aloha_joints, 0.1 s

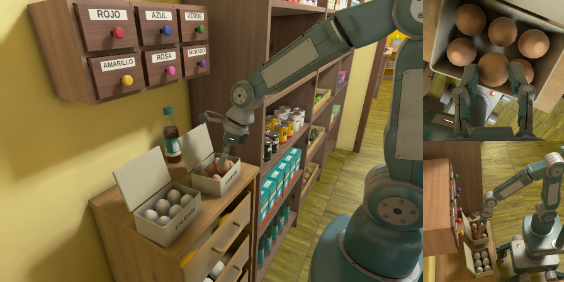R joints -6 0 126 14 36 145, 429 76 84, 30 18 -94, 52 -86 0, 31. Camera 61 567 429, 58 -70 -42, -78 -62 -4
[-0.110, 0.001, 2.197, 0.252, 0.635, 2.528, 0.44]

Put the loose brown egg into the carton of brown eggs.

[-0.113, 0.025, 2.227, 0.271, 0.575, 2.507, 0.40]
